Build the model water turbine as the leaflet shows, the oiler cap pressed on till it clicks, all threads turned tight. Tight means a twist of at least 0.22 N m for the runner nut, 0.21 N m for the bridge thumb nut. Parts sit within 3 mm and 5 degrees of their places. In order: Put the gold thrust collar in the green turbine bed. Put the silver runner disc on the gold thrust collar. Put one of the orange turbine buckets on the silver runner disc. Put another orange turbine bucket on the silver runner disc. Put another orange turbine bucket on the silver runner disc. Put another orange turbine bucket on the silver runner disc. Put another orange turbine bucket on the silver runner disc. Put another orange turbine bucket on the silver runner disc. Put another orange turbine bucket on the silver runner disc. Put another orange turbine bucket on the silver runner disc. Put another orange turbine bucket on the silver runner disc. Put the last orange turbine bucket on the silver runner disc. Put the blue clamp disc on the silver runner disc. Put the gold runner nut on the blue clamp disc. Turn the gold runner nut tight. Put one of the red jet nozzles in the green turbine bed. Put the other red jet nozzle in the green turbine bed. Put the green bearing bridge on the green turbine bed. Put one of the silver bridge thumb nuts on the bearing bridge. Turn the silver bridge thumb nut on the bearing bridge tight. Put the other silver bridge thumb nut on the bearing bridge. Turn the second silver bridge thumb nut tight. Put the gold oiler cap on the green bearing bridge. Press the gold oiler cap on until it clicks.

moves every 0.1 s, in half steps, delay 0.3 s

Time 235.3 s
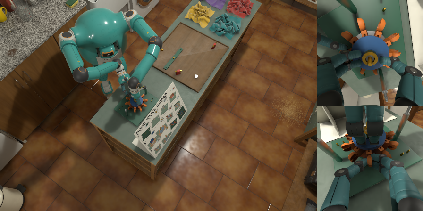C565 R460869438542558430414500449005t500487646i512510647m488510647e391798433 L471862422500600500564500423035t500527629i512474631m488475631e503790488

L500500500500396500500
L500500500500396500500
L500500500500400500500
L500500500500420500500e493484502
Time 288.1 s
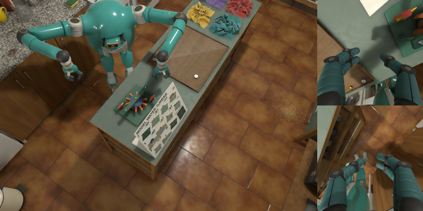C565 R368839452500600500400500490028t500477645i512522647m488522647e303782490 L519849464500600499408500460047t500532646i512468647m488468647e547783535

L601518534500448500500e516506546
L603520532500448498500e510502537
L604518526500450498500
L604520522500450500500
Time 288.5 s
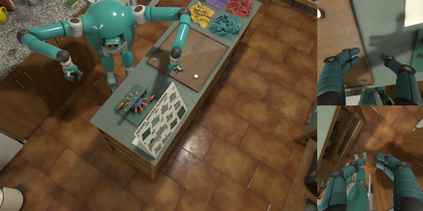C565 R368839452500600500400500490028t500477645i512522647m488522647e303782490 L541854474500600499431500427047t500532646i512468647m488468647e552785548

L603520516500452500500
L599520514500454498500
L583520510500462498500
L567520509500468498500
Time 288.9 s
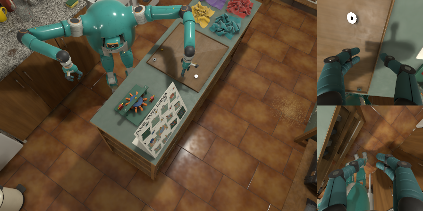C565 R368839452500600500400500490028t500477645i512522647m488522647e303782490 L564858480500600500464500407047t500532646i512468647m488468647e554787553

L544520504500480500500
L524520502500490500500
L508514501
hold
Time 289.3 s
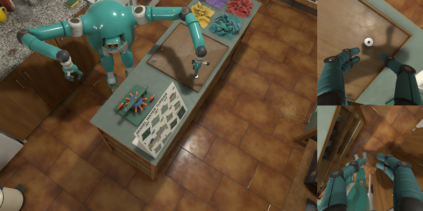C565 R368839452500600500400500490028t500477645i512522647m488522647e303782490 L581862482500600500491500400047t500532646i512468647m488468647e554790550

hold
hold
hold
L500518500t500494500i500506500m500505500
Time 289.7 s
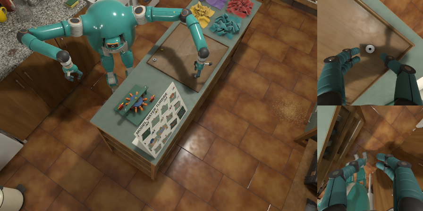C565 R368839452500600500400500490028t500477645i512522647m488522647e303782490 L583865482500600500494500400047t500532646i512468647m488468647e554791550

L502536500
L500544500t500494500m500505500
L500540500498498498500t500494500i500506500m500505500
L500534500t500494500i500506500m500505500
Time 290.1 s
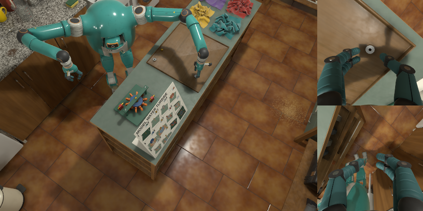C565 R368839452500600500400500490028t500477645i512522647m488522647e303782490 L583869482501600500493500400039t500528646i512472647m488471647e554792549

L500522500500500500500t500494500i500506500m500505500e499502490
L500512500t500494500i500506500m500505500
L500504500t500494500i500506500m500505500
Lt500494500i500506500m500505500
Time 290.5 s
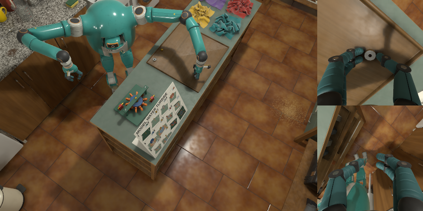C565 R368839452500600500400500490028t500477645i512522647m488522647e303782490 L583876482501600500494500400027t500521646i512478647m488477647e555794548

Lt500499500i500501500m500505500
Lt500496499i500503499m500501500
Lt500492497i500506498m500504499
Lt500488495i500509497m500507497
Lt500487495i500510497m500508497
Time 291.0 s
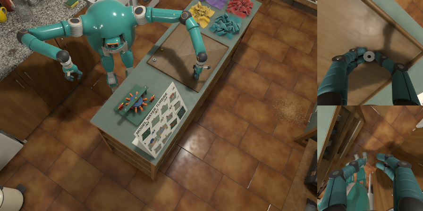C565 R368839452500600500400500490028t500477645i512522647m488522647e303782490 L583876482501600500494500400020t500518646i512482647m488481647e554794548

Lm500509497
Lm500508497
L500498500
L496478498500498500500
L488456495500492500500
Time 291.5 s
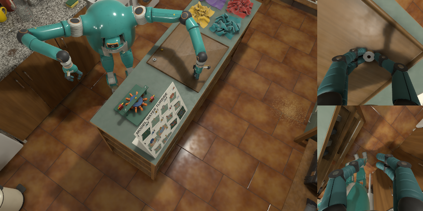C565 R368839452500600500400500490028t500477645i512522647m488522647e303782490 L583876482501600500494500400017t500517646i512483647m488482647e554794548

L459444484500474500500
L428444473500456500500
L411454465500444500500
L401468462500436500500
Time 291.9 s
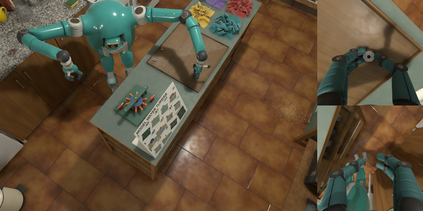C565 R368839452500600500400500490028t500477645i512522647m488522647e303782490 L581870482501600500500500400017t500517646i512483647m488482646e554791549

L397474460502434500500e483480468
L399474460502434500500e484478462
L397472460500432500500e480476458
L399476462500434500500e478480456
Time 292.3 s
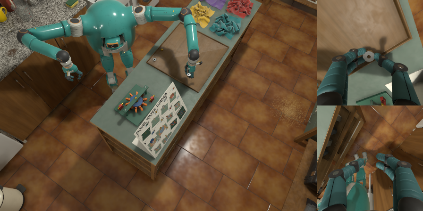C565 R368839452500600500400500490028t500477645i512522647m488522647e303782490 L561861474502600500542499409017t500516646i512483647m488482646e552786545

L399474462500434500500e475480451
L397474460500432502500e469478449
L399472460500432502500e463476446
L399472460500434500500
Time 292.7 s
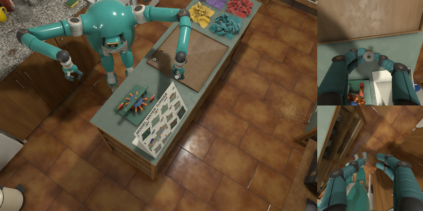C565 R368839452500600500400500490028t500477645i512522647m488522647e303781490 L539855465502600501580499440017t500516646i512483647m488482646e547782536

L399472460500434500500
L399474460500434500500
L399474462500434500500
L405476462500438500500
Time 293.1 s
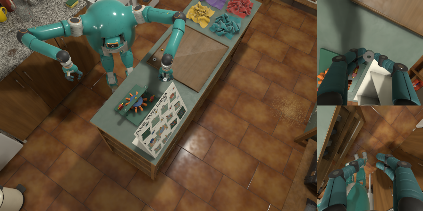C565 R368839452500600500400500490028t500477645i512522647m488522647e303781490 L516849455501600501599499487017t500516646i512483647m488482646e537777523

L419484468500446500500i500510496e442480456
L434496473500456500500
L459508484498472500500
L481518492498488502500
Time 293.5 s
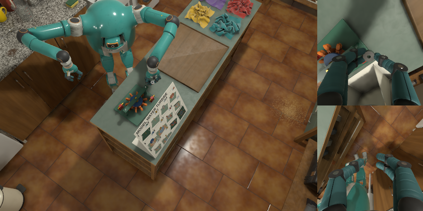C565 R368839452500600500400500490028t500477645i512522647m488522647e303781490 L495844447501600502594499534017t500516646i512483647m488482646e524772512

L496516498500496502500
L500506500
hold
hold
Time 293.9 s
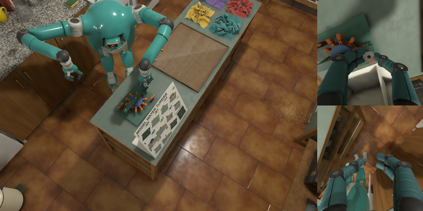C565 R368839452500600500400500490028t500477645i512522647m488522647e303782490 L487846444500600501587499550017t500517646i512483647m488482646e520773508

hold
hold
L502506500
L502512502
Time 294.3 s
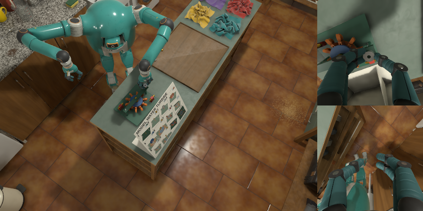C565 R368839452500600500400500490028t500477645i512522647m488522647e303782490 L487846444500600501586499550017t500517646i512483647m488482646e520773508

L502516502
L500514500
L500508500
hold
L500500500502500500500
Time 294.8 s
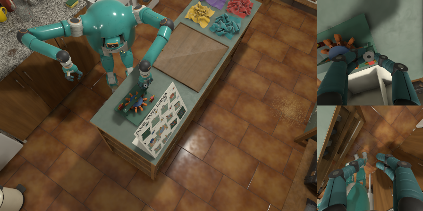C565 R368839452500600500400500490028t500477645i512522647m488522647e303782490 L487849444500600501586500550017t500517646i512483647m488482646e521774508

hold
hold
L500500500500522500500t500487495i500511496m500509497
L500500500500546500500m500510497
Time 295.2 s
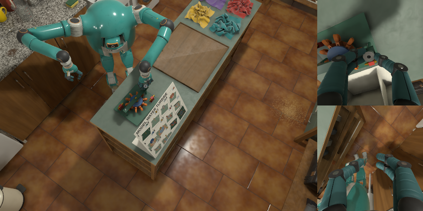C565 R368839452500600500400500490028t500477645i512522647m488522647e303782490 L487850444500600502586499550017t500517646i512483647m488482646e520775508

L500500500500572500500t500486495
L500500498500592500500
L500500498500602500500
L500500498500602500500
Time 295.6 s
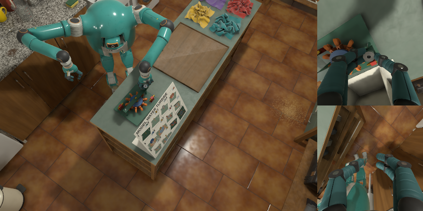C565 R368839452500600500400500490028t500477645i512522647m488522647e303782490 L487850444500600502596499528017t500517646i512483647m488482646e521776507

L500500498500604500500e504510498
L500500498500604500500
L498500498500604500500
L498500498500602500500
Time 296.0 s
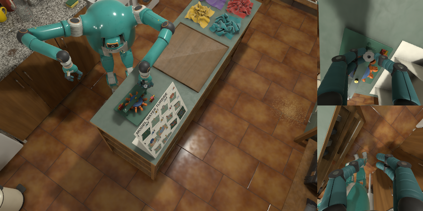C565 R368839452500600500400500490028t500477645i512522647m488522647e303782490 L487850443502600501589499455017t500516646i512483647m488482646e523779507

L498500500500602500500
L498500500500602500500e506506503
L498500500500602500500
L498500500500602500500
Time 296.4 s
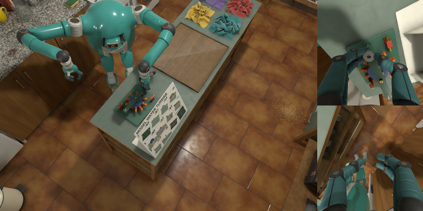C565 R368839452500600500400500490028t500477645i512522647m488522647e303782490 L487850443502600500531499405017t500516646i512483647m488482646e524782507

L498500500500602500500
L498502500500604500500
L498500502500604500500e506506503
L500500502500602500500
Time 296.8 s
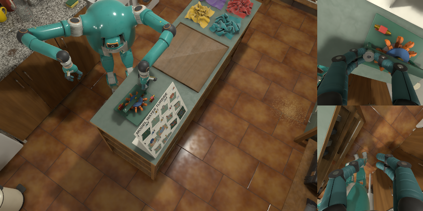C565 R368839452500600500400500490028t500477645i512522647m488522647e303781490 L486850443502600498455499411017t500516646i512483647m488482646e525785507

L500502502500602500500
L500502502500604500500
L500500502500604500500
L500500502500602500500e502506498
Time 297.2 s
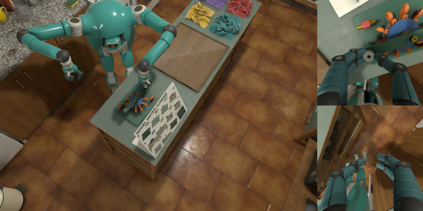C565 R368839452500600500400500490028t500477645i512522647m488522647e303781490 L486850443500600497405499468017t500516646i512483647m488482646e527787507

L500502502500602500500
L500500502502602500500
L502500500502604500500
L502502500500604500500
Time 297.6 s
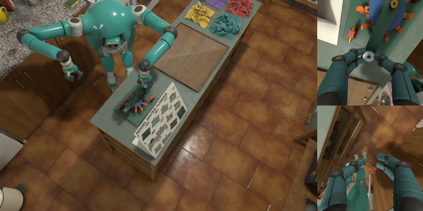C565 R368839452500600500400500490028t500477645i512522647m488522647e303782490 L486850444499600498410500544017t500516646i512483647m488482646e528789507

L502502500500604500500e500506498
L502502500500600500500
L500500500500582500500
L500500500500558500500
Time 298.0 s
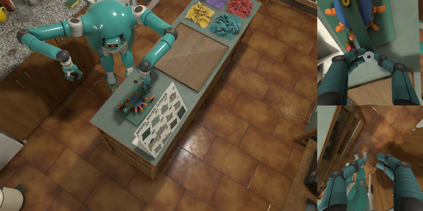C565 R368839452500600500400500490028t500477645i512522647m488522647e303782490 L486850444498600500467500594017t500516646i512483647m488482646e528791507

L500502500502532500500
hold
hold
L500500500498496500500t500490496i500509498m500508498
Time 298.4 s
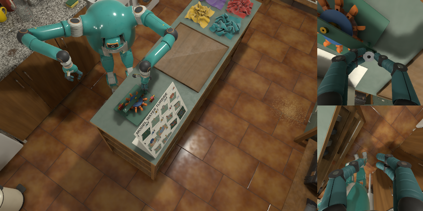C565 R368839452500600500400500490028t500477645i512522647m488522647e303782490 L487850444498600501521500598017t500516646i512483647m488482646e528793506

L500500498498494500500t500496499i500503499m500503499
L498500498498490498500t500501500i500499500m500499500
L498500498498484498500t500502500i500498500m500498500
L500498496498470498500t500503500i500496500m500497500
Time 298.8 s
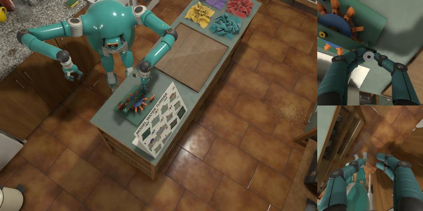C565 R368839452500600500400500490028t500477645i512522647m488522647e303782490 L487850444498600500521500598017t500517646i512483647m488482646e528792507

L500498496500454500500t500503500i500495500m500496500
L500500498500430500500t500506499i500494500m500496500
L500500500500408500500t500505499i500497500m500498500e498484504
L500500500500400500500t500504499
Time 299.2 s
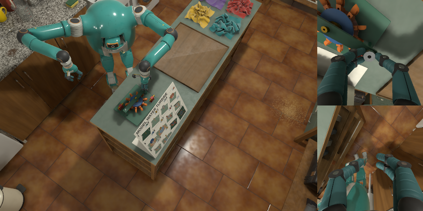C565 R368839452500600500400500490028t500477645i512522647m488522647e303782490 L487850444500600499503501600024t500521647i512480647m488479647e528792506

L500498500500398500500t500500499
L500502500500398500500t500499500
L500500500500398500500
L500500500500396500500
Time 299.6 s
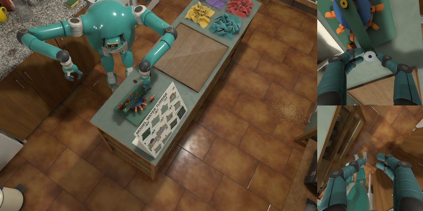C565 R368839452500600500400500490028t500477645i512522647m488522647e303782490 L487850443500600500439500579032t500526646i512476647m488477647e527789507

L500500500500396500500
L500500500500398500500e498486504
L500500500500398500500
L500500500500398500500
